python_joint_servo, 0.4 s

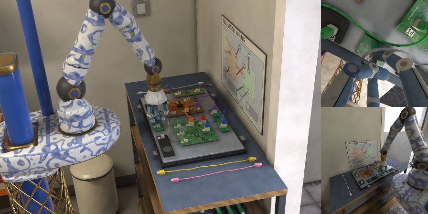R joints -11 23 -3 132 4 26 91, 394 46 70, 0 1 -100, 4 -100 -1, 13, tips 0 17 124, 13 2 149, -13 3 150. Torso joints 591. Base. Camera 106 -1583 1053, 16 86 -49, 97 -22 -6
arm.servo_j([-0.184, 0.397, -0.060, 2.297, 0.075, 0.445, 1.595])
arm.gripper.move(0.013)
arm.move_thumb(0.000, 0.017, 0.124)
arm.move_index(0.013, 0.002, 0.149)
arm.move_middle(-0.013, 0.003, 0.150)
torso.move(0.591)
base.move(0.000, 0.000, 0.000)

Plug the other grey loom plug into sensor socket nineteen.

arm.servo_j([-0.097, 0.414, -0.004, 2.289, 0.125, 0.450, 1.497])
arm.gripper.move(0.000)
arm.move_index(0.001, 0.002, 0.145)
arm.move_middle(-0.002, 0.004, 0.146)
